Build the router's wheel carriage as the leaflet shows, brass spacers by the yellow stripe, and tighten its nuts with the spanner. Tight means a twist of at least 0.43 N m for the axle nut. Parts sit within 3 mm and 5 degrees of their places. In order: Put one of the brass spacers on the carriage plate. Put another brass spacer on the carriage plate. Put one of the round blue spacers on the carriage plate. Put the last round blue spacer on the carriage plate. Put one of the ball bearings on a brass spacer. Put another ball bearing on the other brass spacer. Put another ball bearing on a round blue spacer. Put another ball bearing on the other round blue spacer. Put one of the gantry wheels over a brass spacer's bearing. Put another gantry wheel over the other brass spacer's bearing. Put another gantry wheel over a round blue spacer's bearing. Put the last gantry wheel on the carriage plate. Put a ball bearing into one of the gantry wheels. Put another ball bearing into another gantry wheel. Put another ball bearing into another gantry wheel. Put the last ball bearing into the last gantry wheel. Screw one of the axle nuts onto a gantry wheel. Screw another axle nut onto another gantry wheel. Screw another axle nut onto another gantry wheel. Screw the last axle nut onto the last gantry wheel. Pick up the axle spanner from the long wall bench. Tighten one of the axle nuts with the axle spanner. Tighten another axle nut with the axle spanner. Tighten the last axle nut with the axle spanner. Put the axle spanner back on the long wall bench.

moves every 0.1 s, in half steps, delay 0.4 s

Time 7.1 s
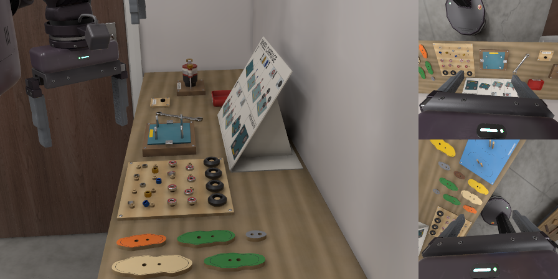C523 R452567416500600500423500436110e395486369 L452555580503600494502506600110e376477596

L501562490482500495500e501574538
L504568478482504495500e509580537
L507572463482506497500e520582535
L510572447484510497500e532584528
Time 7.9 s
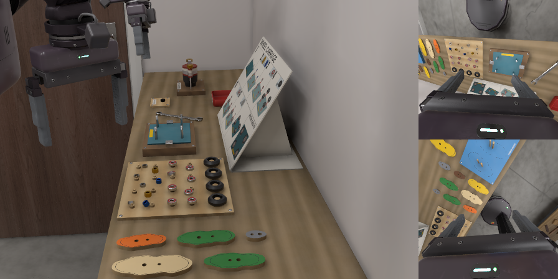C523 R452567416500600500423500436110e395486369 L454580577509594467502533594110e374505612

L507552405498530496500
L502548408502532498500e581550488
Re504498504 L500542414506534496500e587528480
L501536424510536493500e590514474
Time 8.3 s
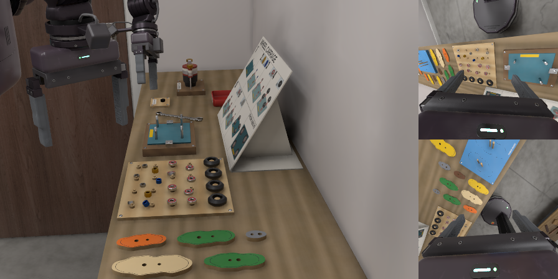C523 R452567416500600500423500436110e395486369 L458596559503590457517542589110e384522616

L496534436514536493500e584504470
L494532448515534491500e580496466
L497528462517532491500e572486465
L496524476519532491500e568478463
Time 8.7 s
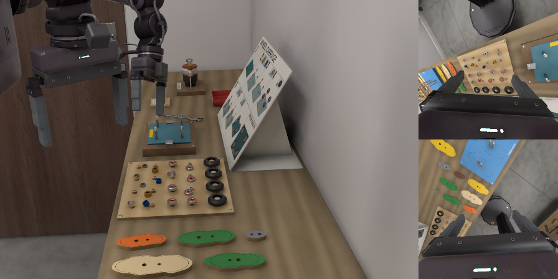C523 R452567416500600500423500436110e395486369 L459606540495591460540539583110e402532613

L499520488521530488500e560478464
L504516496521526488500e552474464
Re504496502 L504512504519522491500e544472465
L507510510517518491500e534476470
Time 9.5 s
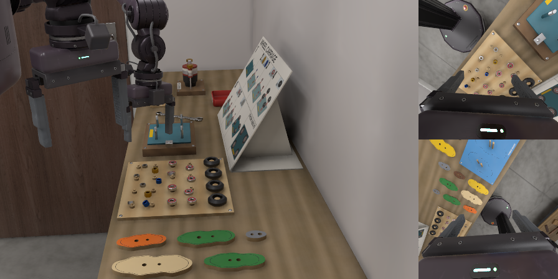C523 R452567415500600500423500436110e395486369 L460617529496599490577510562110e430526599

L500500504
hold
hold
L498498500
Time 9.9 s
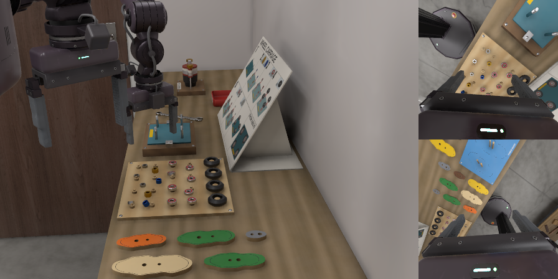C523 R452567415500600500423500436110e395486369 L462618531499600499583501556110e435521594

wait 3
L496498500
hold
hold
L498498500
hold
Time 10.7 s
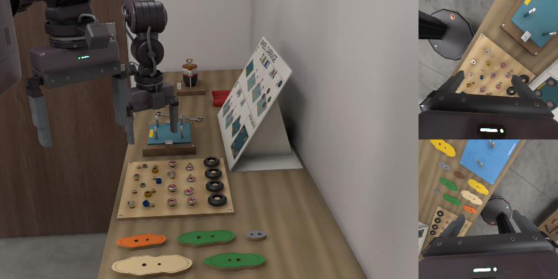C523 R452567415500600500423500436110e395486369 L462618531500600500583500556110e435521594

L498502500500500498460
L498520500500500498460
L496540500500500500460
L498556500
L498564500
L498556500498500498460e511522491
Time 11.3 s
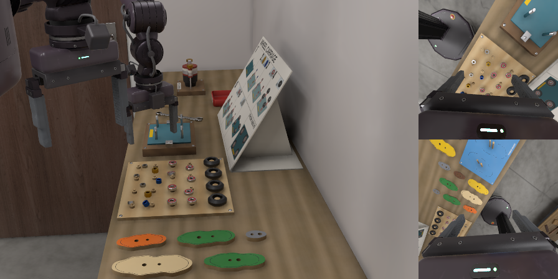C523 R452567415500600500423500436110e395486369 L462618531500600500583500556110e435521594

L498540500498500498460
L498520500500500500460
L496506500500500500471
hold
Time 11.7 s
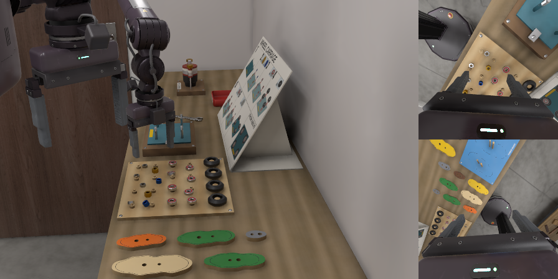C523 R452567415500600500423500436110e395486369 L461630531500600500583500556080e438526592

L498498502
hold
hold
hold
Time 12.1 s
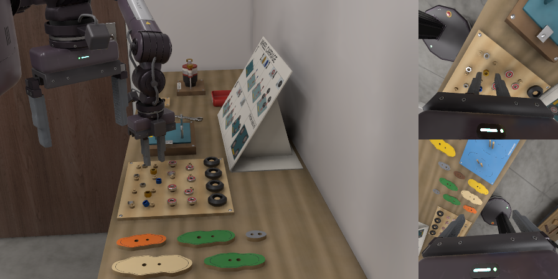C523 R452567416500600500423500436110e395486369 L461635531500600500583500556022e439528591

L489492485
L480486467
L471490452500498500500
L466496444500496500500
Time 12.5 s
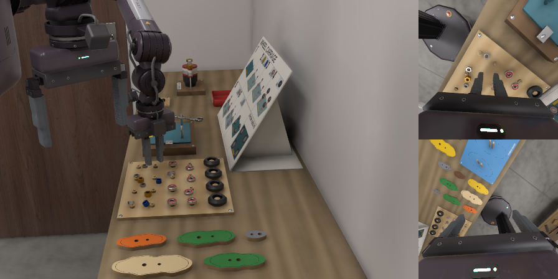C523 R452567416500600500423500436110e395486369 L461635531500600500583500556022e438528591

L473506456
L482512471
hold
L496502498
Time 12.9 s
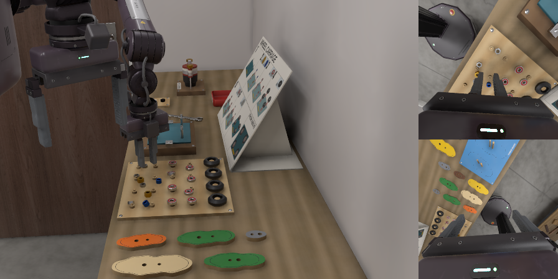C523 R452567416500600500423500436110e395486369 L457634523500600500583500556022e441529588

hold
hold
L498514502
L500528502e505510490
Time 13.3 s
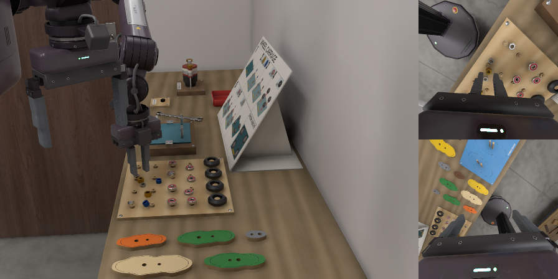C523 R452567415500600500423500436110e395486369 L454635518500600500582500557022e445531583

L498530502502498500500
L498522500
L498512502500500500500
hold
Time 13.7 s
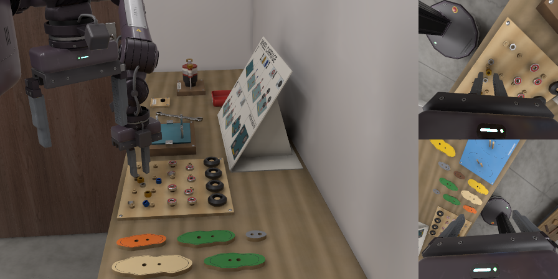C523 R452567415500600500423500436110e395486369 L454638518500600500582500557022e445532583

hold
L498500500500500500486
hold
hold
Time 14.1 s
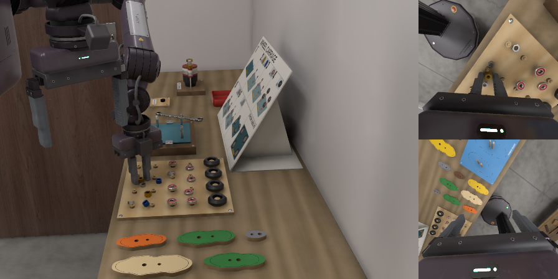C523 R452567415500600500423500436110e395486369 L454642518500600500582500557022e446534581

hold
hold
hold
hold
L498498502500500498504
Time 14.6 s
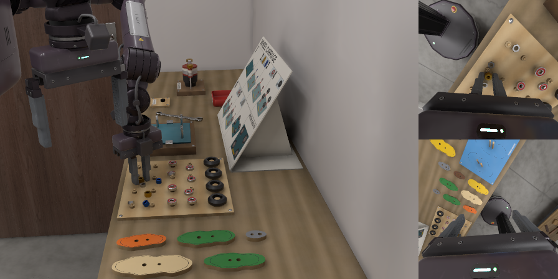C523 R452567415500600500423500436110e395486369 L454642518500600500582500557014e446534581

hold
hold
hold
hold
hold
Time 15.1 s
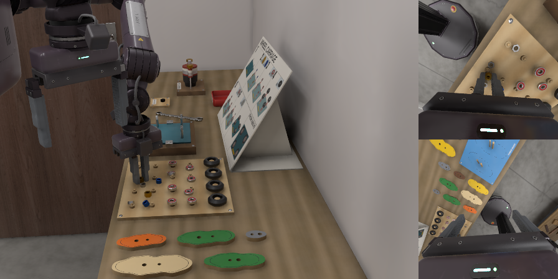C523 R452567415500600500423500436110e395486369 L454642518500600500582499557014e446534581

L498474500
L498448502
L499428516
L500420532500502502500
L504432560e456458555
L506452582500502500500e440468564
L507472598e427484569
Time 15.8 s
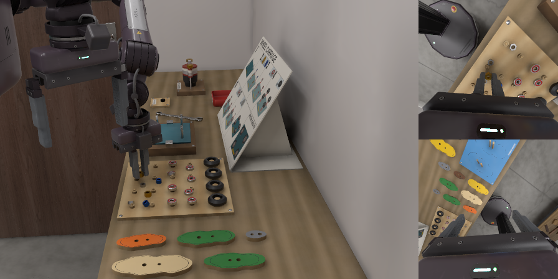C523 R452567415500600500423500436110e395486369 L454636518501600500582499557014e445531582

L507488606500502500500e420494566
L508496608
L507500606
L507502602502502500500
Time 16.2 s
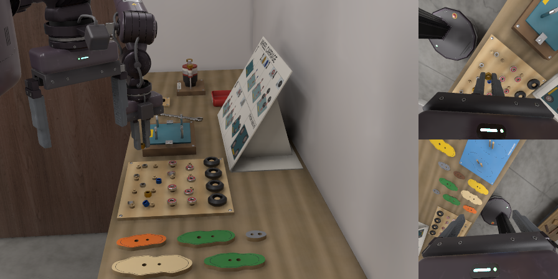C523 R452567415500600500423500436110e395486369 L455622530500600500583500556014e435523594

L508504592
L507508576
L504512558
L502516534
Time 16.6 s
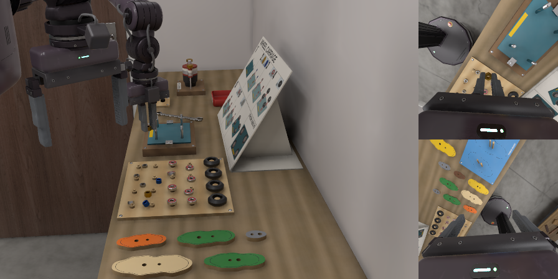C523 R452567416500600500423500436110e395486369 L457621553500600499583500556014e416523608

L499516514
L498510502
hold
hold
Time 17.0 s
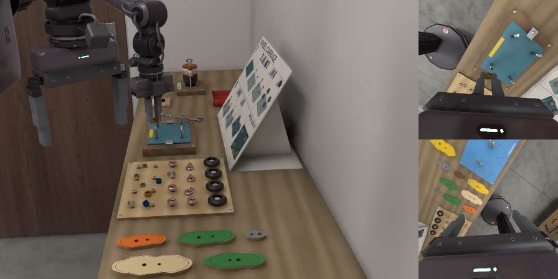C523 R452567416500600500423500436110e395486369 L459623571500600500584500555014e405526613

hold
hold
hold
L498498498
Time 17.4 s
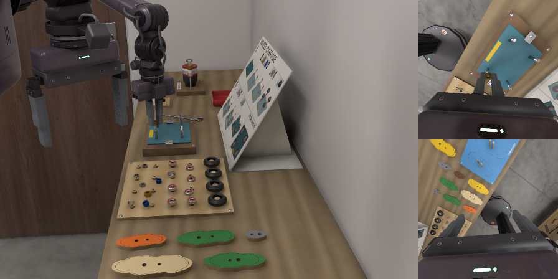C523 R452567416500600500423500436110e395486369 L459625573500600500584500555014e405526613

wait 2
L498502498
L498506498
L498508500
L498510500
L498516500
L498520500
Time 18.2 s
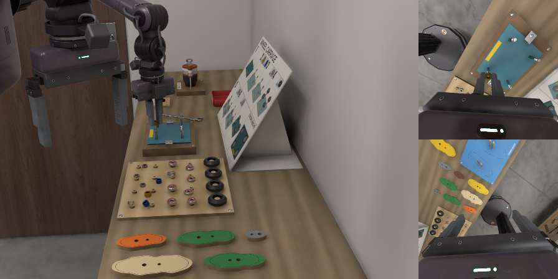C523 R452567416500600500423500436110e395486369 L459625572500600500584500555014e405526613

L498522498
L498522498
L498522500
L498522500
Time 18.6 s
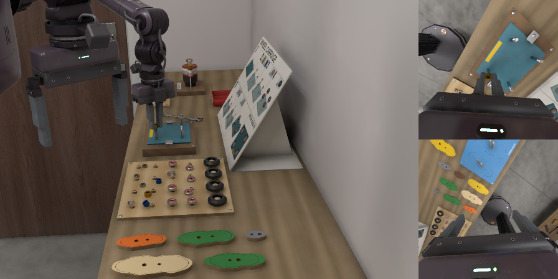C523 R452567416500600500423500436110e395486369 L459628572500600500584500555014e406527612

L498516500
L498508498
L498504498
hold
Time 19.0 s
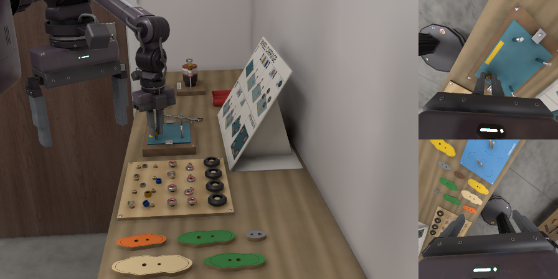C523 R452567416500600500423500436110e395486369 L459633572500600500584500555014e408528612

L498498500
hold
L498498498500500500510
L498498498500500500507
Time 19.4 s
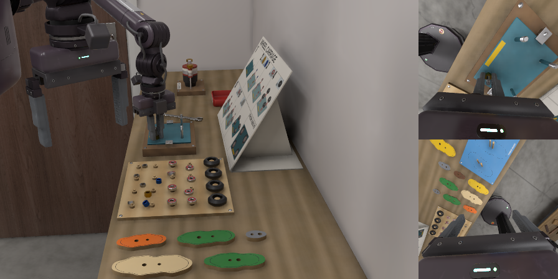C523 R452567416500600500423500436110e395486369 L459636572500600500584500555014e409528611

hold
L498498500
hold
hold
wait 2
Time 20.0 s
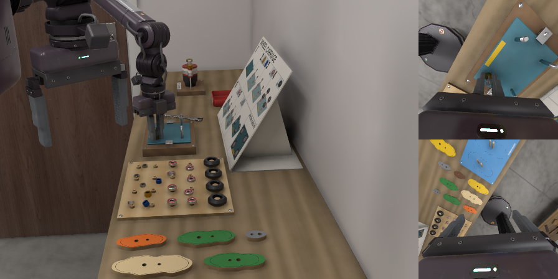C523 R452567416500600500423500436110e395486369 L459636572500600500584500555016e409528611

L498472498
L498448498500502500500
L497442490500504500500
L496450476500510500500
L500464444500522500500
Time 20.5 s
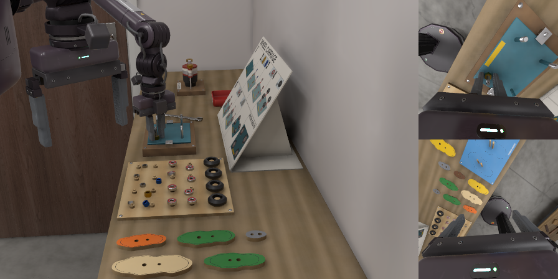C523 R452567416500600500423500436110e395486369 L459636572500600500584500555021e409528611

L502478412500534500500
L500488392500542500500
L500494382500544500500e595488447
L497498378500546500500e600486435
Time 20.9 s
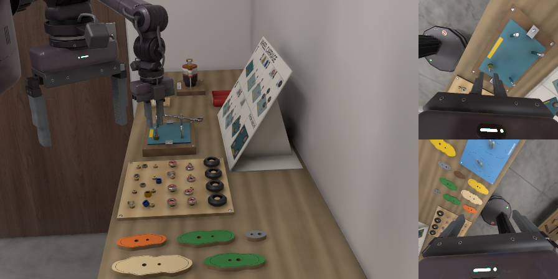C523 R451567416500600500423500436110e395486369 L459624569500600500587500550021e406527612

L498498380500546500500
L498500380500546500500
L498500382500546500500
L498508386500544500500
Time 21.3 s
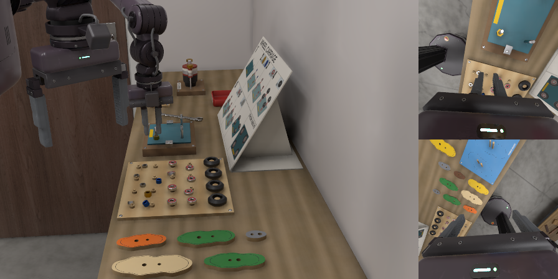C523 R452567416500600500423500436110e395486369 L460622545500600500598500520021e422525605

L498518392498542500500e561506399
L500534412498538500500
L500546438498532500500
L498548468500522500500
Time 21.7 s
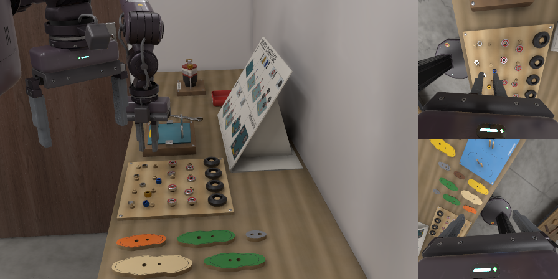C523 R452567415500600500423500436110e395486369 L460622518500600501599500485021e442524586

L499540490500514498500
L498522500
L498506504
hold
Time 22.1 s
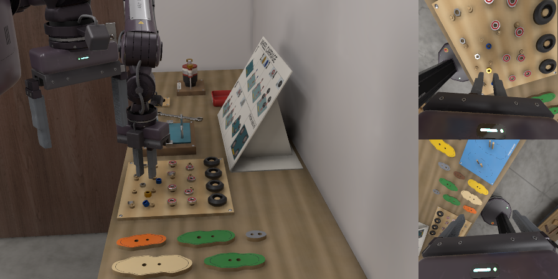C523 R452567415500600500423500436110e395486369 L460631501499600500591501459021e453527567

hold
hold
hold
L498500504
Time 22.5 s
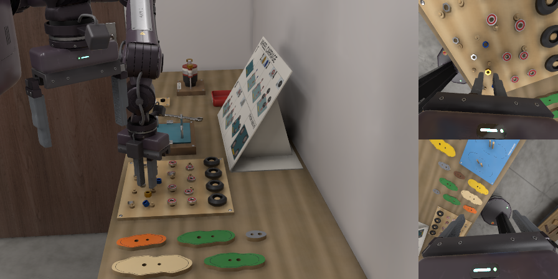C523 R452567415500600500423500436110e395486368 L460635500500600500589500455021e454531564

hold
hold
hold
L498514502
L498528502
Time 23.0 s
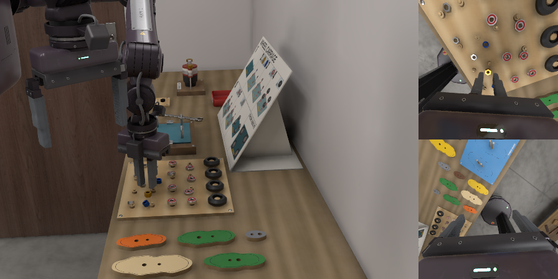C523 R452567415500600500423500436110e395486368 L460635500500600500590500455021e454531565

L498530502
L498522502
L498512502
L498504502
